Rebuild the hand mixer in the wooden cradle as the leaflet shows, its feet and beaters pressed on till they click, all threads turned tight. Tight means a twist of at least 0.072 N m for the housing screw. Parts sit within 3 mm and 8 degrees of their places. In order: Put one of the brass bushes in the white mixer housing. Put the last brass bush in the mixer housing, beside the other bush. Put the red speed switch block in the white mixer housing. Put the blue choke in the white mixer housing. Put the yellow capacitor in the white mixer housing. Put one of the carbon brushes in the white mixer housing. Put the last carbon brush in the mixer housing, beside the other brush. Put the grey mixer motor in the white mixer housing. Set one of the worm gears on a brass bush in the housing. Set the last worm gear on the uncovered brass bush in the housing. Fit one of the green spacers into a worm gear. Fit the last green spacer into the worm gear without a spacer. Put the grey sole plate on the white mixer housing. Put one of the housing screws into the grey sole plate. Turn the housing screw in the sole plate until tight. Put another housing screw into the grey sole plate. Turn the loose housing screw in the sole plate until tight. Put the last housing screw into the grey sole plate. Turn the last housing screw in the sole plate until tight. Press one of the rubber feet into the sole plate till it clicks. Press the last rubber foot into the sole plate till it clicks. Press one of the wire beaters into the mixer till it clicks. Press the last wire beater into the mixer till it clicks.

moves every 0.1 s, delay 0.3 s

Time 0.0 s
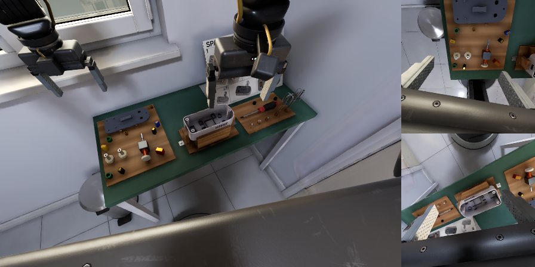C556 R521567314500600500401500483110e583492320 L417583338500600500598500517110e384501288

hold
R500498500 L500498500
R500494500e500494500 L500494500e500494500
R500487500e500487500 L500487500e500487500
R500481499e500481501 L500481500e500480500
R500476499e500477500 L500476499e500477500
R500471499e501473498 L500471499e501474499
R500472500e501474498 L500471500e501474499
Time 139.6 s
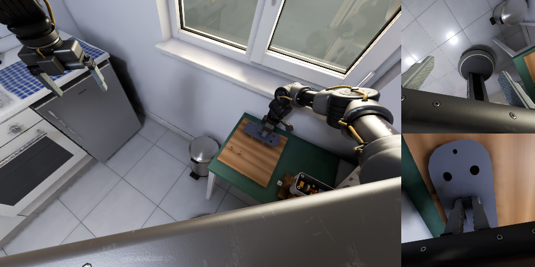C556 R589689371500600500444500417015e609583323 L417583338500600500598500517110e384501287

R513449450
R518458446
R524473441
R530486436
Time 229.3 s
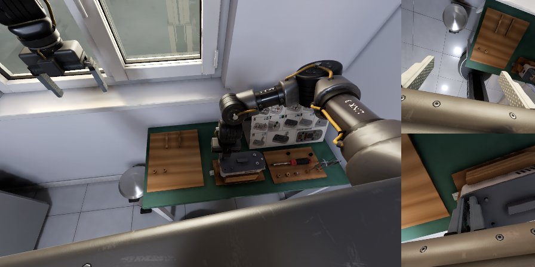C556 R525671329500600500598500479007e580577337 L417583338500600500598500517110e383502288

R499500499500566500500e501503499
R499500499500566500500e500500500
R499500500500566501500e500499500
R499500500500565500500
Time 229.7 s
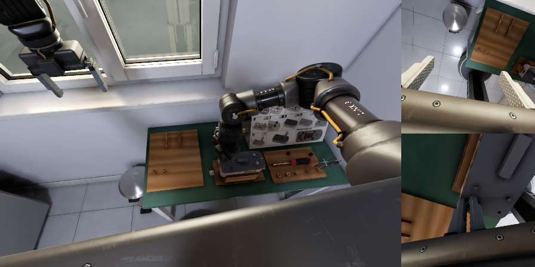C556 R525671329500600500545500411007e580577337 L417583338500600500598500517110e383502288

R500500500500495500500
hold
hold
hold
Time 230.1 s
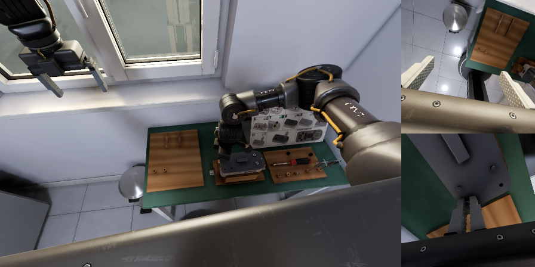C556 R525671329500600500483500401008e580578336 L417583338500600500598500517110e383502288

hold
R501500500500517500500
R501500500500534500500e499499500
R500500500500547500500e498495502
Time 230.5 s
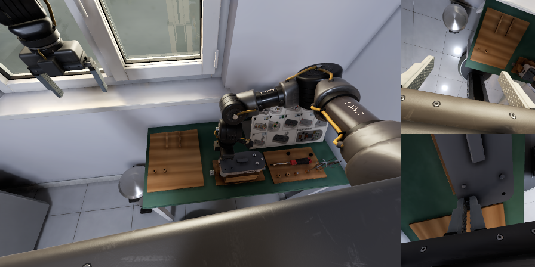C556 R525671329500600500507500400008e580577337 L417583338500600500598500517110e384502288

R500500500500549500500
R500500500500550500500
R500500500500550500500
R500500500500551500500
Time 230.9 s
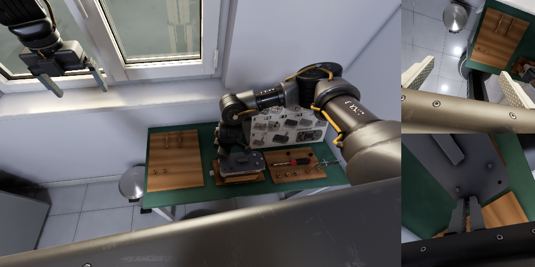C556 R525671329500600500455500410007e580576337 L417583338500600500598500517110e383502288

R500500500500548500510e502505498
R500500499500535500507
R500500499500519500500e498495502
hold
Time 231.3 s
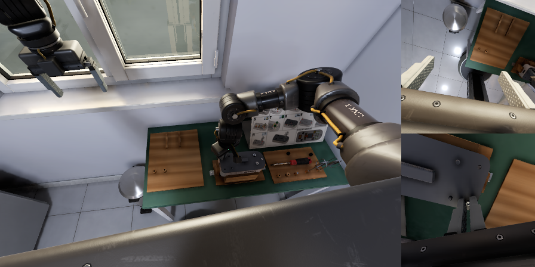C556 R525671329500600500409500458007e581580336 L417583338500600500598500517110e383502288

hold
R500499500500495500500e498494502
R500497500500489500500e497491503
R500493500500479500500
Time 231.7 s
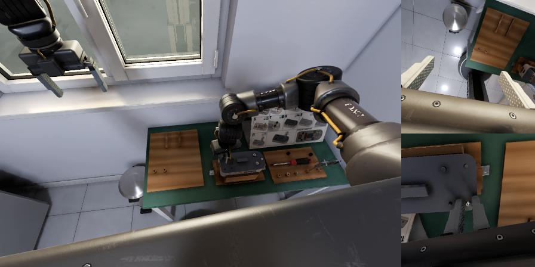C556 R525671329500600500404500474015e580578336 L417583338500600500598500517110e384502288

R500490500500470500500
R500488500500462500500
R500487500500457500500
R500487499500456500500e498482505
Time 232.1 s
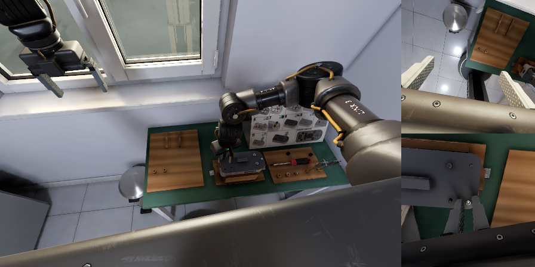C556 R525669329500600500413500450015e580575337 L417584338500600500598500517110e383502288

R500486500500456500500
R500487500500457500500
R501488500500460500500
R508490499500467500500
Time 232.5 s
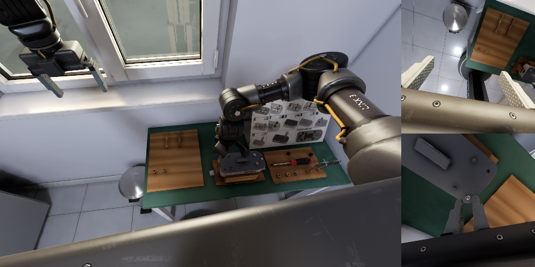C556 R525664329500600500455500411015e579568339 L417583338500600500598500517110e383502288

R517492497500477499500
R535495496
R551498494500501500500
R564500493500508500500e564495480
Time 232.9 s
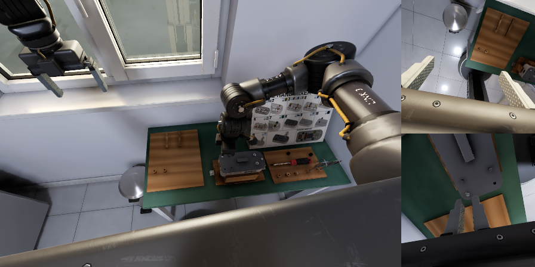C556 R528660328500600500500500400015e582564339 L417583338500600500598500517110e384502288

R569500491500511500508e569494473
R569499491500511500500e569491467
R570500491500511500500
R569500492500510500500
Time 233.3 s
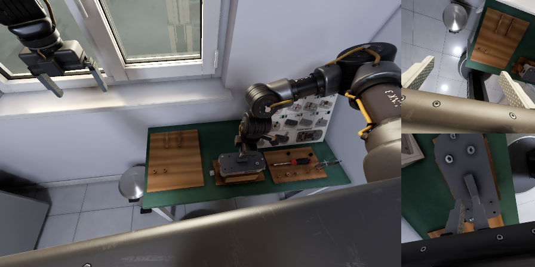C556 R550659326500600501494501400015e604562332 L417583338500600500598500517110e383502288

R570500492500511500500
R569499491500511500500
R570500491500511500500
R568503491500510500500
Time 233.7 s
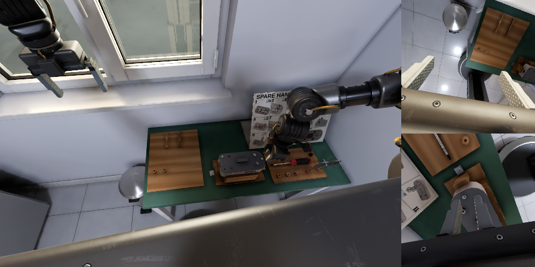C556 R578659322500600500480500402023e631560314 L417584338500600500598500517110e384502288

R567508492500510499500
R557522493500509499500
R544536495500507500500e507505484
R527546497500504500500
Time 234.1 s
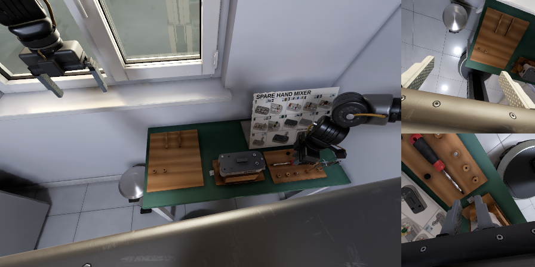C556 R605661319500600500466500406023e647557291 L417583338500600500598500517110e383502288

R512546500
R503536500
R500522500
R499510500
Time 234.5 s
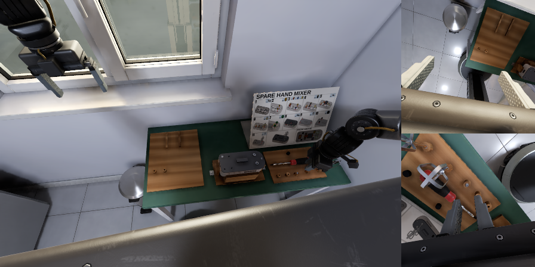C556 R618676317500600500460500409023e648561289 L417583338500600500598500517110e383502288

hold
hold
hold
hold
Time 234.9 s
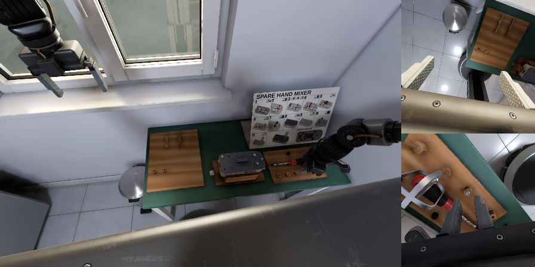C556 R618683318500600500460500408023e646564291 L417583338500600500598500517110e383502288

hold
R500506500
R500513500
R499522500
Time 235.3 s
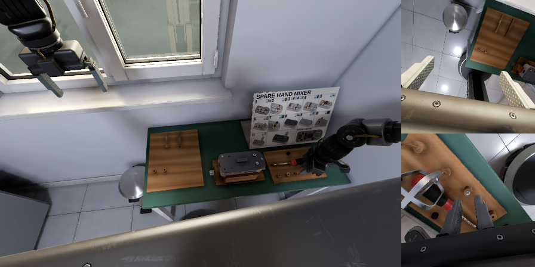C556 R618683317500600500460500408023e646564291 L417583338500600500598500517110e383502288

R499526500
R499523500500501500500
R500515500
R500507500e499506499
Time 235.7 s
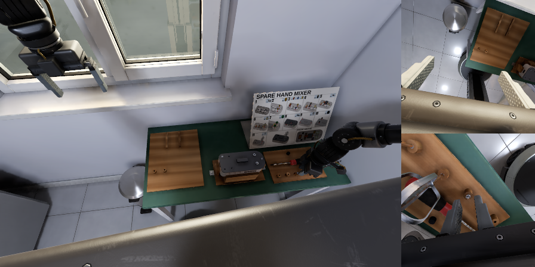C556 R617690318500600500460500408023e644568294 L417583338500600500598500517110e383502288

hold
hold
R500500500500500500477
hold
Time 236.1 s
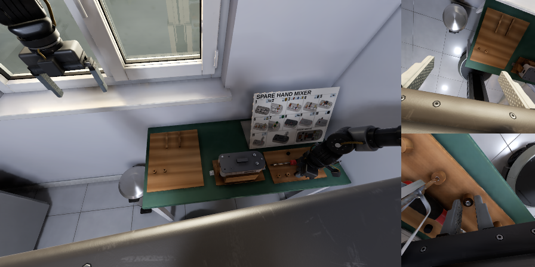C556 R618694318500600500459500409023e642572295 L417583338500600500598500517110e383502288

hold
hold
hold
hold
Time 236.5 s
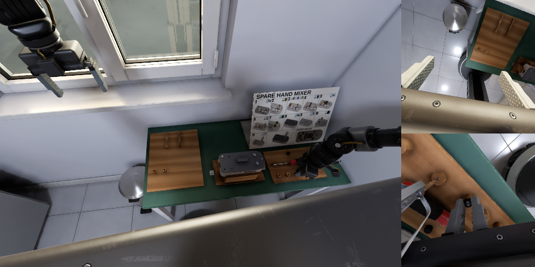C556 R618694318500600500459500409008e642572295 L417583338500600500598500517110e383502288

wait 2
R500494500
R500487500
R500474500
R499464500
R500452501
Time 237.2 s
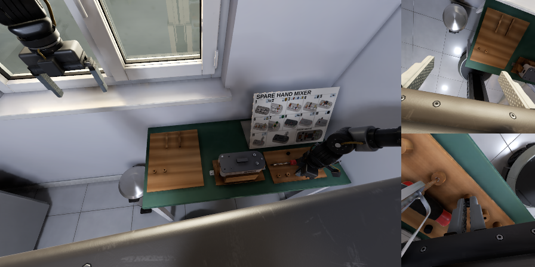C556 R618693318500600500459500409008e643570294 L417583338500600500598500517110e383502288

R499447500500499500500
R497446499500495500500
R492450499499488500500
R485463499499476500500
